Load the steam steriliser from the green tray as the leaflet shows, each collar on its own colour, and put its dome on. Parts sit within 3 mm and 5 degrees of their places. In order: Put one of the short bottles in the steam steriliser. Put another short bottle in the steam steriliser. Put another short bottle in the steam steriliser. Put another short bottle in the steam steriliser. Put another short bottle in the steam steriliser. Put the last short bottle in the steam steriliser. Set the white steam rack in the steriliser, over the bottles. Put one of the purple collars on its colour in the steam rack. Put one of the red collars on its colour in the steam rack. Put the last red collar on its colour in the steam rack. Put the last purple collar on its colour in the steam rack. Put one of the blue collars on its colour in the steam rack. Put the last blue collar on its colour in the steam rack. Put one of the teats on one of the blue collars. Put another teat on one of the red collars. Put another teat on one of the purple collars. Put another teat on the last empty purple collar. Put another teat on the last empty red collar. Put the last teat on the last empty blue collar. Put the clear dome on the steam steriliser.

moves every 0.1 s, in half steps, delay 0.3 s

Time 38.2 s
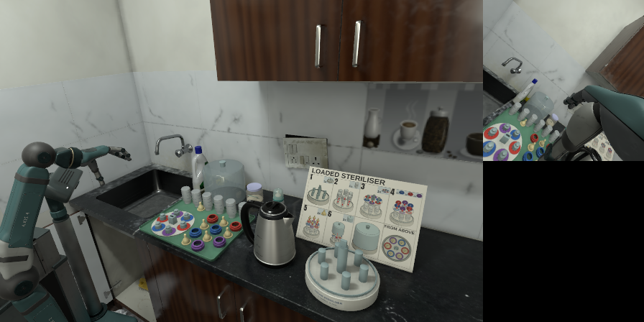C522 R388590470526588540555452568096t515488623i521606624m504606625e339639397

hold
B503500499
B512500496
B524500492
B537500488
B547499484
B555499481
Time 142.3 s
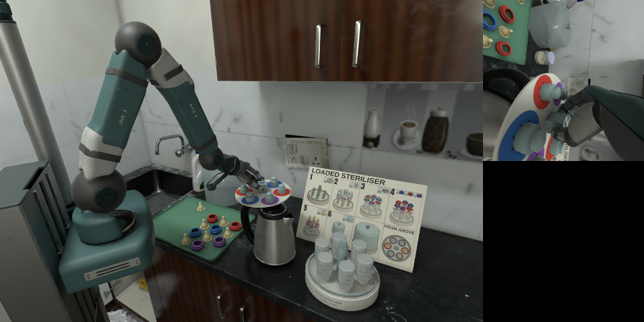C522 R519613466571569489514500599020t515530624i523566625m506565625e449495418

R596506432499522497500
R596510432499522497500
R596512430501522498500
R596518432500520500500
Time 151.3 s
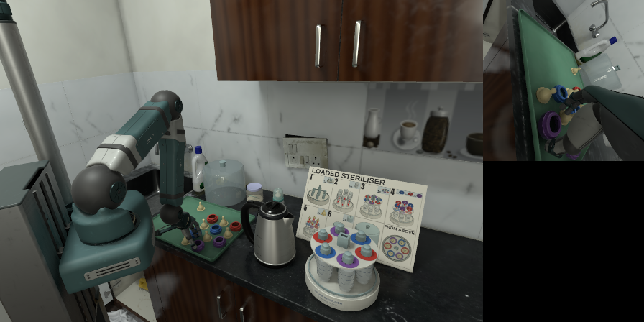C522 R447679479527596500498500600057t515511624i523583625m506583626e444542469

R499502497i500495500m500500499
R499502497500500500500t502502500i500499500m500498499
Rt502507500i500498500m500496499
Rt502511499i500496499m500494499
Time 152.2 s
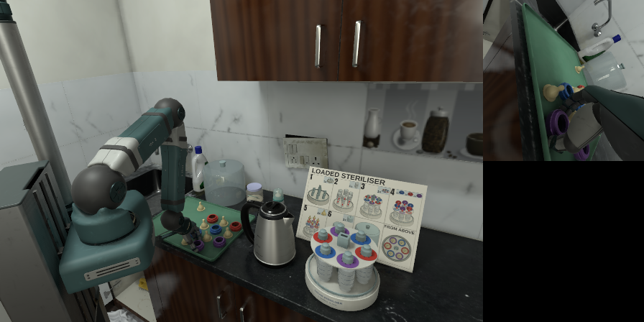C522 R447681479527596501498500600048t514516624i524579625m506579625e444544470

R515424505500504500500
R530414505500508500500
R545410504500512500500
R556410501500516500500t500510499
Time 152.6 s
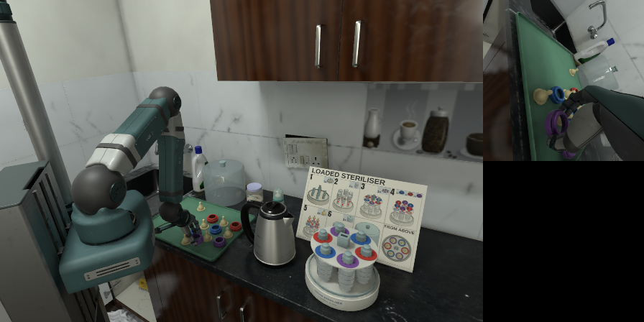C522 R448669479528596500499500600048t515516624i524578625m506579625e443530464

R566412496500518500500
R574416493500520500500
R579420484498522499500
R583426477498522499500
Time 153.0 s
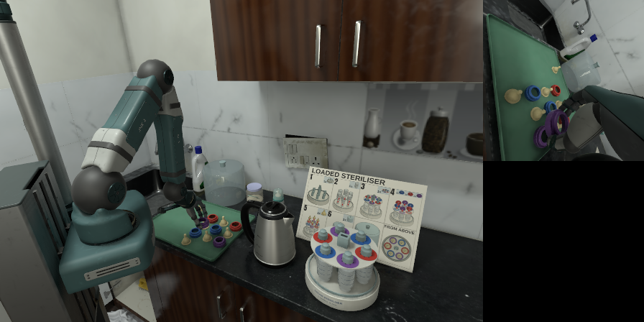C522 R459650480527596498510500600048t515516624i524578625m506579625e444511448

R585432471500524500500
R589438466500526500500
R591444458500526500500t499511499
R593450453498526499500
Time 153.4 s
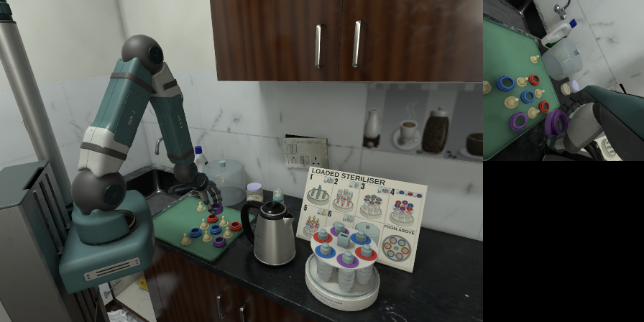C522 R477633475526596492528500596048t515516624i524578625m506579625e443498431

R595456447499526497500
R594462442501528498500
R596470439500528500500
R595476434498528499500
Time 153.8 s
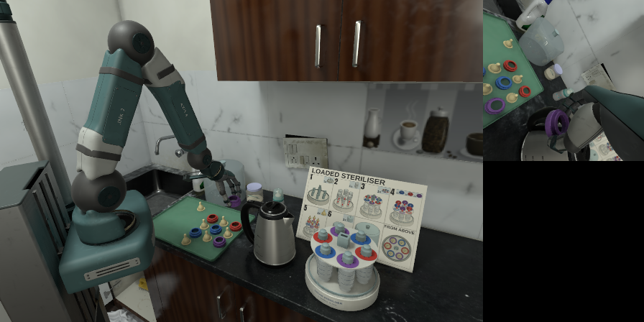C522 R493624467524596488544500590048t513516624i524578625m506579625e443493418

R594484430498526499500
R593488427499526497500
R594494425499526497500
R592500425499526497500
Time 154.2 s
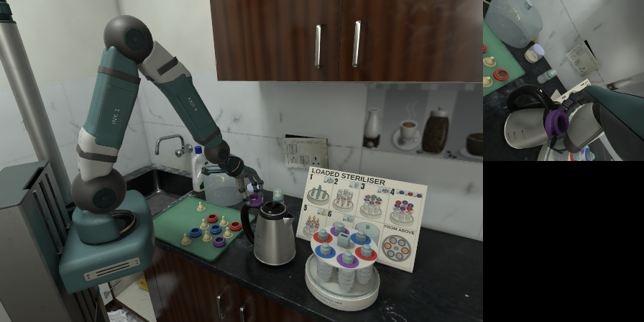C522 R514618452521596483562501578048t513516624i524578625m506579625e446492412

R590506424498524499500
R590510424498522499500
R590516424499522497500
R590520424501522498500
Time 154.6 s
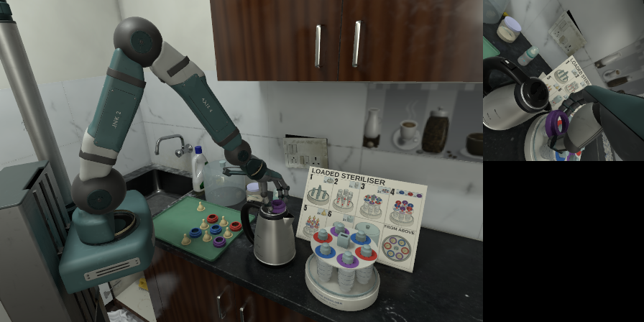C522 R532618438517596479575501566048t513516624i524578625m506579625e453495408

R589526428501520498500
R590532430498518499500
R589538434498516499500t502511499
R587540438499514497500
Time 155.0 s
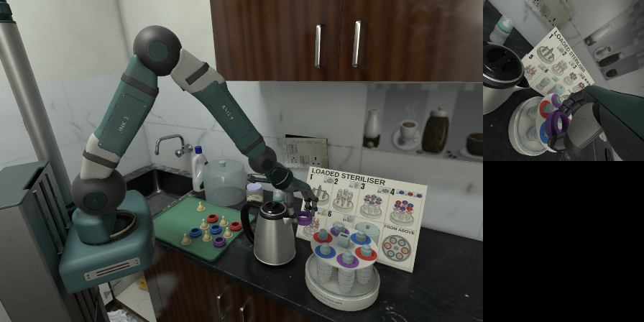C522 R550622423514596477584500554048t513516624i524578625m506579625e465500405

R577544449499512497500
R567544463501508498500
R547538478
R529528488499502497500
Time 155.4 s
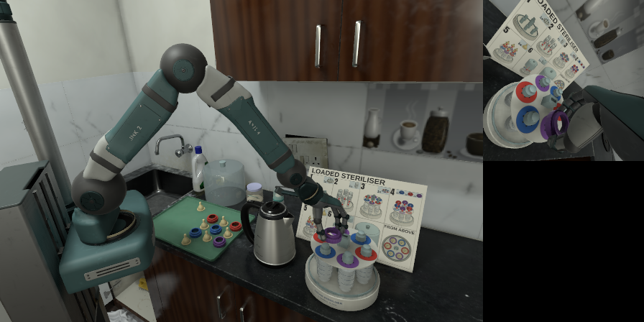C522 R565629413512596476589501546048t514516625i524578625m506579625e477510401

R512516495
hold
hold
hold
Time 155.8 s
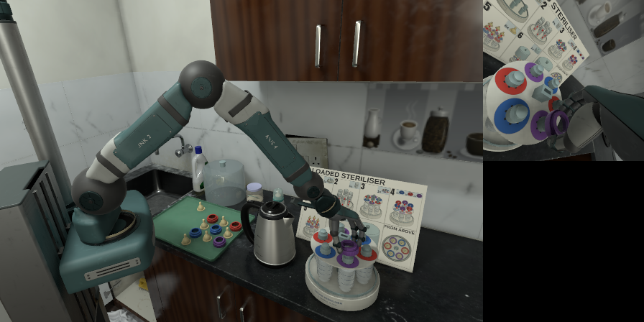C522 R572635409512596475590500544047t514516625i524578625m506579625e483517400

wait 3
R500500500502502501500
R502502501503504503500
R502502501503506503500
R502502501503506503500t500511498m500495500
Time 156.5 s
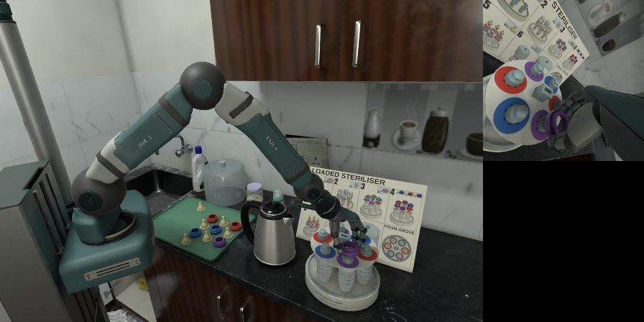C522 R572635409512596475590500544047t514516625i524578625m506579625e483517400

R500500500506506502500
R500500500504506501500
R502502501503506503500
R502502501505506504500
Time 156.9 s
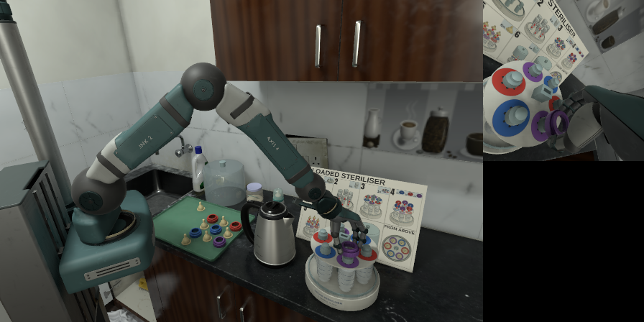C522 R572635410509597477591501541047t514516624i524578625m506579625e484517400

R502502501505506504500
R500504500503506503500
R500514500
R500524500502502501500
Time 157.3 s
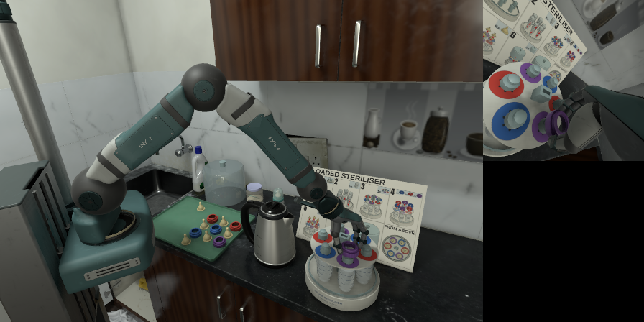C522 R572635410506598481593501536047t514516624i524578625m506579626e484518400

R502530501
R500530500
R500526500
R500520500
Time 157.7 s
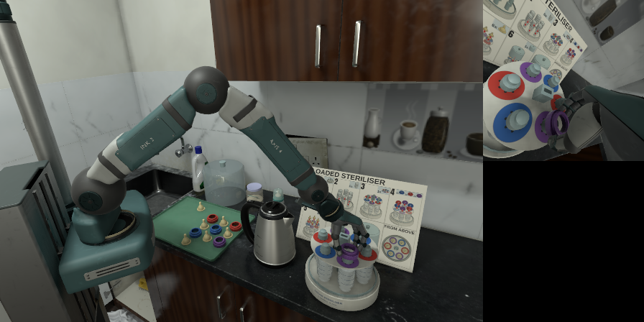C522 R572639410505598482594502534047t514516624i524578625m506579626e486521400

hold
hold
hold
hold
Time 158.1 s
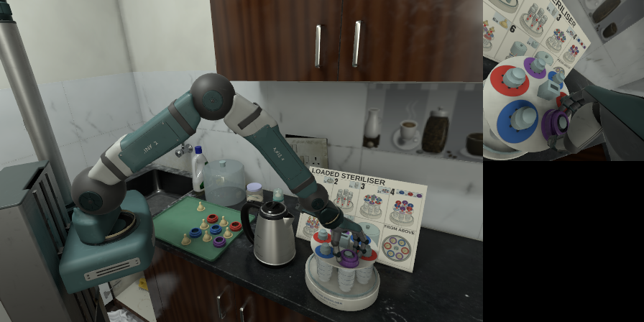C522 R572644410505598482594502534047t514516624i524578625m506579626e488523400

hold
Rt500505499i499498500m500497499
R500498500t500501500i500500501m500499500
Rt500498500i500502500m500502500
Rt500496500i500504500m500504500
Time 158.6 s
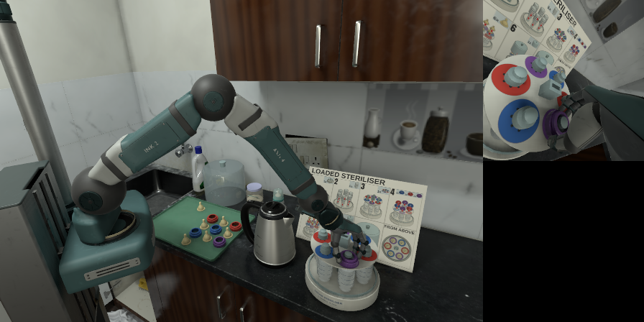C522 R572644410505598482594502534047t514516624i524578625m506579626e488523400

Rt500494500i500506500m500506500
Rt501495500i500504500m500504500
Rt501498500i500501500m500501500
R500492500
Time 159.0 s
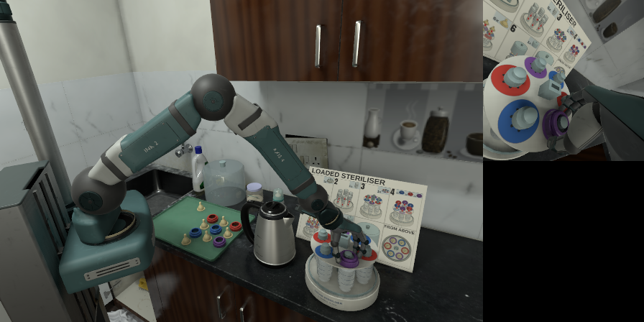C522 R572644410505598482594502534054t514513624i524581625m506582626e488523400

R500480500
R502466507t501499500i500501500m500501499
R503454518500498500500
R507452542500494500500m500501500
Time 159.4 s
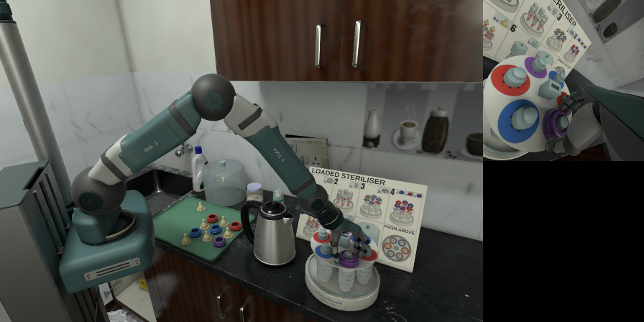C522 R573642410505598482594502534059t514510624i524584625m506584626e487522400

R512464573502490501500
R513476597502488501500
R505486609504488501500
R498492611506490500500
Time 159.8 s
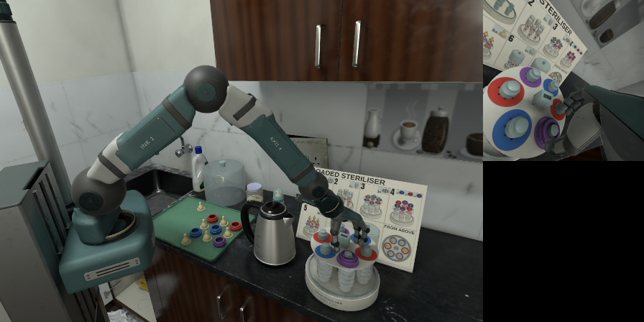C522 R574634416505598483593501537061t515509624i524585625m506585625e484518403

R489498610508492501500
R482502612508492501500
R475508610510494503500
R469510608510496503500
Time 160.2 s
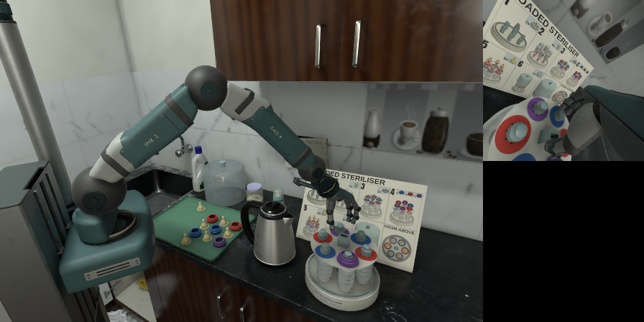C522 R575631438506599486589501545061t515509624i524585625m506585626e483520412

R460514603511496504500
R453518600512498502500
R446520596513498504500
R441522590513500504500
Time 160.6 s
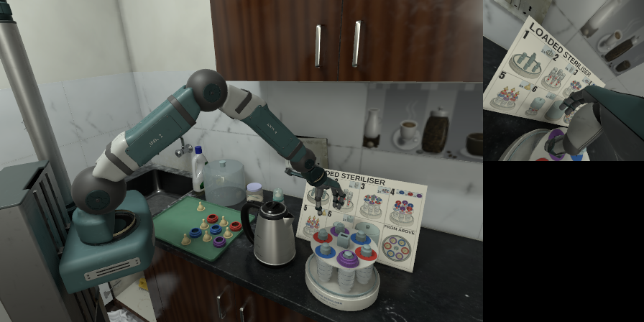C522 R568633463504600494587499549061t515509624i524585625m506585626e482523422

R434524586513500506500
R428526580513500506500
R421526573513498506500
R415528567511498506500
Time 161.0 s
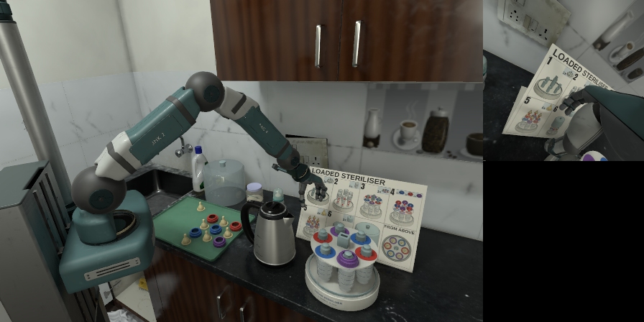C522 R556638482501600503587498549061t515509624i524585625m506585626e479524430

R411530561512498508500
R407530554512500508500
R404530549510498508500
R402530542508496507500
